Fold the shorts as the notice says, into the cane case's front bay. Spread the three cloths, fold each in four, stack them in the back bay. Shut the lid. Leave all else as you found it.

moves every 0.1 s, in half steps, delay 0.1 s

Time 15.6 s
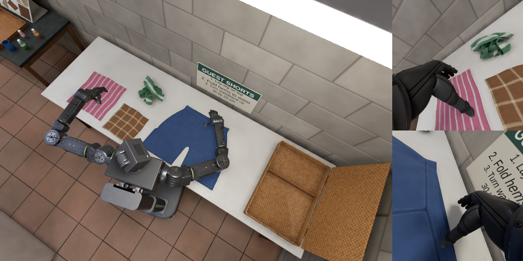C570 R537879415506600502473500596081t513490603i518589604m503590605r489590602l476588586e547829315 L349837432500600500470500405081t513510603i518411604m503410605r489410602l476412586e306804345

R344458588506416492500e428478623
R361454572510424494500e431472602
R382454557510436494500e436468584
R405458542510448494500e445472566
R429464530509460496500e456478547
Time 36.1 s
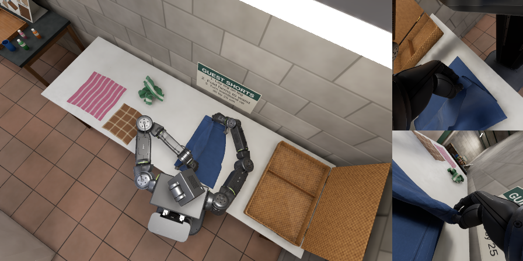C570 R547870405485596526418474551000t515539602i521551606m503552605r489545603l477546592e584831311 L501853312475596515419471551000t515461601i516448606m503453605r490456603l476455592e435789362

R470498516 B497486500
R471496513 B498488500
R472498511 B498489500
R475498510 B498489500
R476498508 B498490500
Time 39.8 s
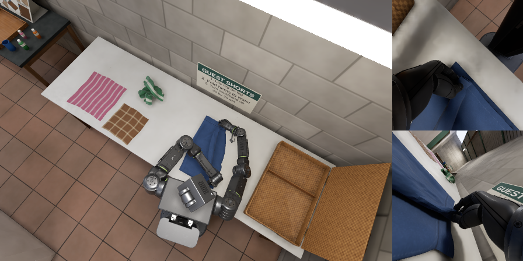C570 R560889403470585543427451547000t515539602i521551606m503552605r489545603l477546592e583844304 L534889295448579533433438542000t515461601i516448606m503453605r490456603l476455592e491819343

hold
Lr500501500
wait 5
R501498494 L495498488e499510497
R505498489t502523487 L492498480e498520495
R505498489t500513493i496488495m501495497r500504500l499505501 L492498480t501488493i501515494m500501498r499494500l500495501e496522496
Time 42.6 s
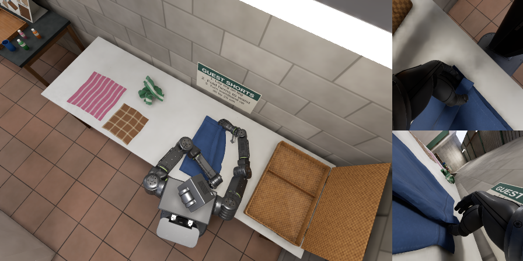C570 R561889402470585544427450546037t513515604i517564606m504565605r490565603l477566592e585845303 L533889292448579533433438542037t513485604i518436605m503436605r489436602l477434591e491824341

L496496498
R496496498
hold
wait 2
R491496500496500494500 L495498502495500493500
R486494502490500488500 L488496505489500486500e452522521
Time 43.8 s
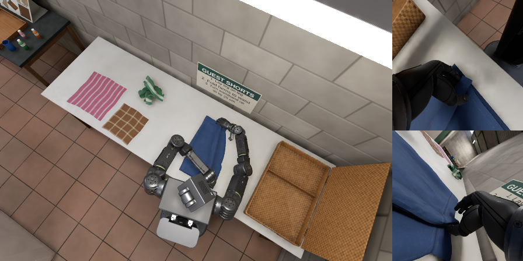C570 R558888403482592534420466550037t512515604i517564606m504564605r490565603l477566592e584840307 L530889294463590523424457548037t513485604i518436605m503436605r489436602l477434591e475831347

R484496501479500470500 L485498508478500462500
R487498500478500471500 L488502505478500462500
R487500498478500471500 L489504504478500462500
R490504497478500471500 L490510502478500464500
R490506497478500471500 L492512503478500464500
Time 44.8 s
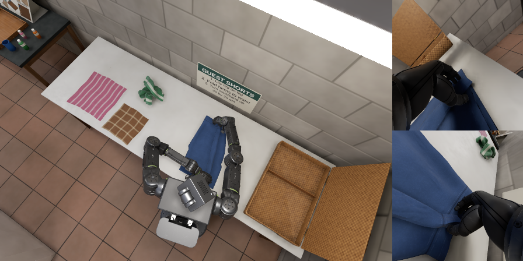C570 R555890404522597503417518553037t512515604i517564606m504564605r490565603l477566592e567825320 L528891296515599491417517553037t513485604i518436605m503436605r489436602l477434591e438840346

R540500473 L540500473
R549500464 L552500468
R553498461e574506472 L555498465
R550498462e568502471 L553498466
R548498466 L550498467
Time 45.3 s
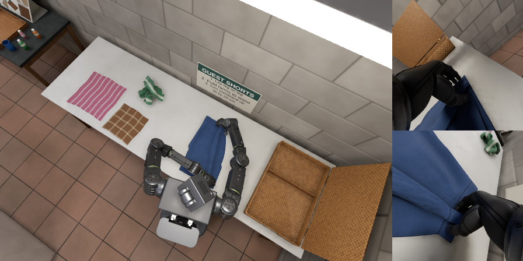C570 R563891398525597501417521552037t512515604i517565606m504564605r490565603l477566592e579827316 L536892290517598489417520552037t513485604i518436605m503436605r489436602l477434591e445845344

R546500467i500499499 L546500470
R545498469 L546498471
R541498471 L541496476500498500500
R536494473499504502500 L538492478502496501500
R530484475501506503500i500500501 L532484480503494504500
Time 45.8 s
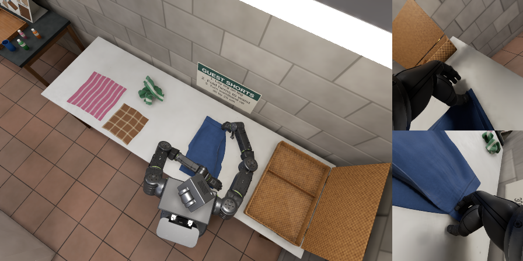C570 R573891392525597501417520552037t512515604i517564605m504565605r490565603l477566592e591828309 L546891284517598489417520552037t513485604i518436605m503436605r489436602l477434591e457849340

R523472476504508506500 L529472483504492504500
R519460476505510507500 L525458486504490506500
R514452476504510506500 L521450488504490506500
R508454479504508506500 L515452492503492504500
R504460484503506504500 L509462496503494504500
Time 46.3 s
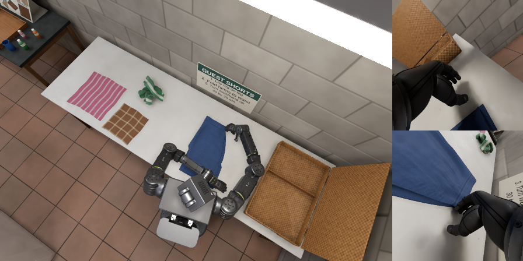C570 R578885387521598502420516558037t512515604i517564606m504565605r490565603l477566592e600827302 L553885281514599492413516548037t513485604i518436605m503436605r489436602l477434591e466850338

L504476497
R498488495
hold
hold
B499501499
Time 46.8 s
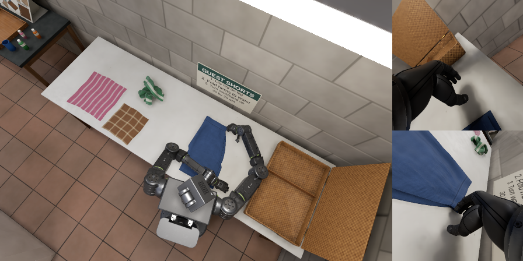C570 R579880385520598503421514560037t512515604i517564606m504565605r490565603l477566592e604825299 L554880281512599493412514545037t513485604i518436605m503436605r489436602l477434591e469848338

R498498499 B493505491
B482514477
B470525461
B461533450
B457536446
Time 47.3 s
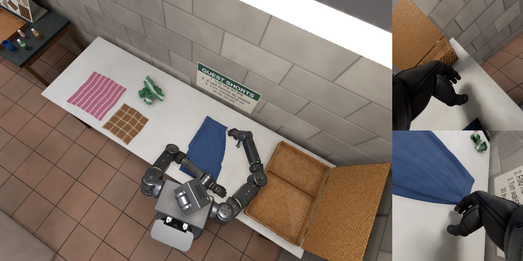C570 R581881372520598501426514566037t512515604i517564606m504565605r490565603l477566592e600825288 L548880270511599492416514552037t513485604i518436605m503436605r489436602l477434591e467849335

B458535448
B465530455
B475521467
B488510484
hold
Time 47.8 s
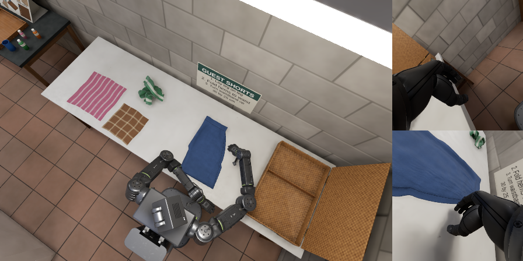C570 R578880344520598498438514577037t512515604i517564606m504565605r490565603l477566592e583825257 L529880249511599491425514565037t513485604i518436605m503436605r489436602l477434591e461848326

hold
hold
hold
hold
hold
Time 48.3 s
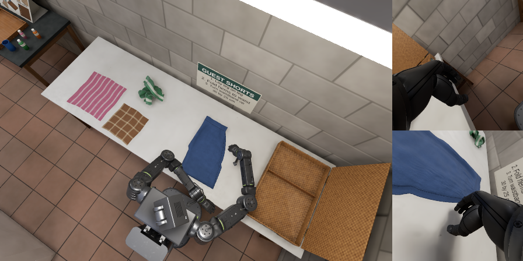C570 R578880345520598498438514577037t512515604i517564606m504565605r490565603l477566592e582825256 L530880249510599491425514565037t513485604i518436605m503436605r489436602l477434591e461848325

hold
hold
R493492492502504501500t500499500i500501500 L493494510500492500500t500501500m500499500r500499500
R486482484501510503500i500502500m500501500r500501500l500501500 L486486520501482503500i500499500l500499500
R478474473502518505500 L477480533501472503500m500499500r500499500
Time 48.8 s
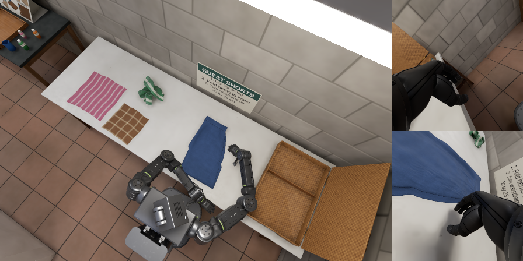C570 R578880344519598498438513578037t512514604i517564606m504565605r490565603l477566592e582825255 L530880250510599491424514563037t513486604i518436605m503436605r489435602l477434591e460849325

R473470469503522508500t500498500r500502500l500502500 L472476542502464505500t500502500i500498500m500498500r500498500l500498500
R473470464503524508500m500501500 L471478550502460505500i500499500
R472470462503524508500i500501500m500502500 L471478553501460507500i500499500
R472472462503524508500l500501500 L470480552501460507500i500499500e470490521
R470476461503524508500t500498500i500502500r500501500l500501500 L470480552501458507500t500502500i500498500m500499500r500499500l500499500e479474530
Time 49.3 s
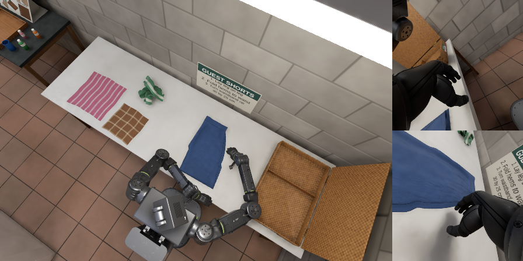C570 R573874337514599498452509587041t512513604i517566606m503567605r490567603l477568592e587824246 L524875260508599494409510540041t513487604i518434605m503434606r489433602l477432591e453850328

R470478461502524510500l500501500 L469482554504458506500e482464536
R470480461502524510500i500502500m500501500r500502500l500502500 L471484555504458506500m500498500r500498500l500498500e484460537
R470482461502524510500 L468486555504460506500i500499500e482458536
R470484461503524508500t500498500m500502500r500502500 L468488555502460505500t500502500i500499500m500498500r500498500l500498500e483456534
R469488460503524508500i500501500 L468490555502460505500i500499500e486444538
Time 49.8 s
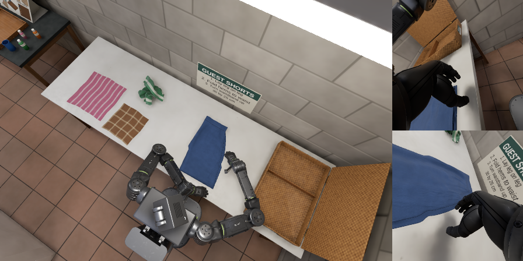C570 R566869329507600498468504595045t512511604i517568606m503568605r490569603l477571592e590823237 L518872272505600498401505511045t513489604i518432605m503432606r489431602l477430591e448844335

R469490460503524508500i500502500m500502500l500501500 L470492556501460507500i500498500r500498500l500499500e496420545
R469494460503524508500r500501500 L470494556503460508500m500499500e504400547
R470496458503524508500t501499500r500501500l500501500 L469496558503458508500t500501500m500499500l500499500e505392545
R470498458502528505500m500501500 L468496560502458505500e497396537
R468500457501530503500t500498500i500501500m500501500r500502500l501501500 L466498559501458503500t500502500i500499500m500498500r500499500e492404530
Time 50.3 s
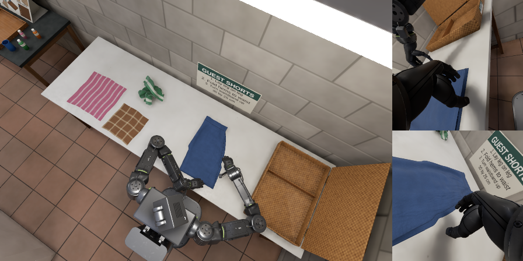C570 R560868320501600500486500599048t512509604i518570606m503570605r490570603l476572592e592823229 L511871285501600500402501480048t513491604i518430605m503430605r489429602l477428591e447827344

R465502458500532500500m500501500 L465500561500458500500l500499500e487412522
R465504458500532500500t500498500i500502500m500501500l500502500 L465502561500458500500i500498500r500498500e487418516
R465506458500534500500m500501500l500501500 L465504561500458500500e485426513
R466508456500534500500m500502500r500501500l500501500 L465506561501460503500t500501500m500499500l501500501e484434510
R465510454500534500500t500499500 L464506563501460503500e481444506
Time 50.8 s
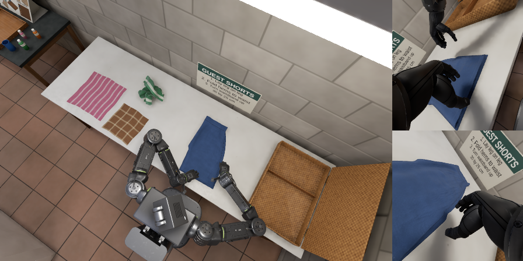C570 R553869311500600500510500599052t513507604i518572606m503571605r490572603l477574592e592825224 L504871298501600499413500450052t512493604i518428605m503428605r489428602l476427591e444808348

R465512454500534500500t500499500i500501500r500502500l500501500 L464508563502458501500t500502500i500499500m500498500r500499500l501500500e479454505
R464514455498534499500t500499500m500501500e496512507 L463508564500458500500l500499500e476458504
R461516456500532500500t500498500i500502500m500501500l500501500e502490523 L463512564500458500500t500502500i500498500r500498500l500498499e474466503
R459518457500532500500m500501500e514438552 L463512566500458500500e471472499
R461520456499532502500m500501500r500501500e517388582 L464514563502460501500m500499500l499497499e475480501
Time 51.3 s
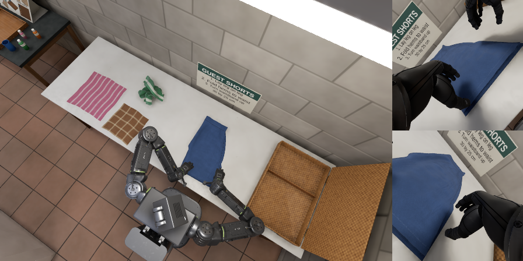C570 R545872302500600500535500594055t512505604i518573606m503573605r490574603l477575592e591828225 L497873312500600499433500426055t512495604i518427605m503427605r489426602l478427592e439798350

R471518463497528501500l500501500e509374594 L469512554502466501500l499497499e478486500
R484514470498522499500e498388584 L476510539502476501500e485492499
R495508479e493428555 L487506522500486500500
L494502508
hold
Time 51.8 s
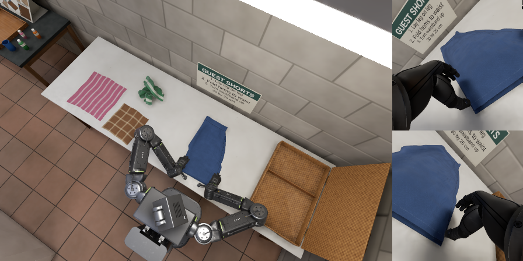C570 R540875295500600501550499587057t512505604i518574606m503574605r490575603l477576591e592807241 L492876322500600500449500414057t512495604i518426605m503426605r489425602l477426592e434795350

hold
hold
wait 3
L501498498
hold
hold
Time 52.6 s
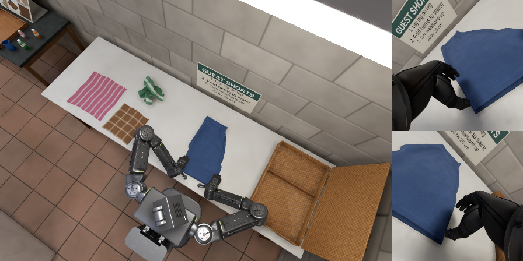C570 R541876295500600500550500587057t512505604i518574606m503574605r490575603l477576591e592805242 L492876322500600500449500414057t512495604i518426605m503426605r489425602l477426592e434795350

hold
R499510502 L499510502
R498522504 L499522502
R499534506 L501536503
R501544507500498500500 L502542505
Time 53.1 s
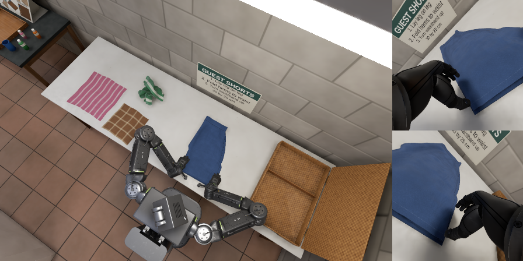C570 R541878295500600500550500587057t512505604i518574606m503574605r490575603l477576591e592806242 L492878323500600500449500414057t512495604i518426605m503426605r489425602l477426592e434796350

R501548507 L503548504e515534501
R500550504e494524513 L501550503e513532496
R499550502 L500550500
R498550499 L500550500
R498542499 L498542499
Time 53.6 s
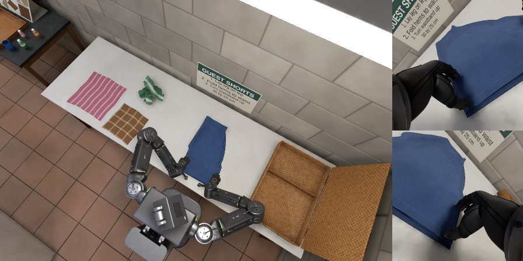C570 R541889297500600500549500587057t512505604i518574606m503574605r490575603l477576591e591812244 L493889323500600500449500414057t512495604i518426605m503426605r489425602l477426592e437803350

R499530497 L498530499
R498516499 L498516499
hold
hold
hold
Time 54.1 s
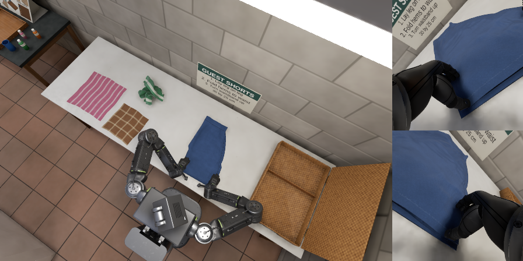C570 R541893297500600500549500587057t512504604i517574606m503574605r490575603l477576591e590816245 L493893323500600500449500414057t512495604i518426605m503426605r489425602l477426592e438808349

Lm501500500
Rt500502500i500499499m500498500r500498500l500498500 Lt500498500i500502500m501502500r500502500l500499500
Rt500505500i500499500m500499500r500495500l500495500 L500504500t500494500m500501500r500506500l500503500
R500504500t501514500i500494500m500496500r500495500l500495500 Lt501488500i500505500m500503500l500504500
R501502503t502525497i500488500m500493499r500496500 L501502503t501480499i499510500m500505500r500504500
R503504504t503533493i500483499m500490499r500497500l500498500 L501502503t502472495i499515499m500508499r500503500l499502499
R503504504t502528492i500483498m500489499r500494500l500495500 L502504505t502475494i499515498m500510499r500504500l500504500
